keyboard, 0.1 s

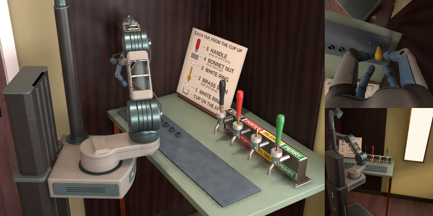R -154 851 1872, 0 100 0, 0 0 100, 40, tips 0 -29 157, 29 0 158, 0 29 158, -29 0 158. Base. Camera 1011, -1 46 89, 100 2 0

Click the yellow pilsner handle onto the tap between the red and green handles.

> f13
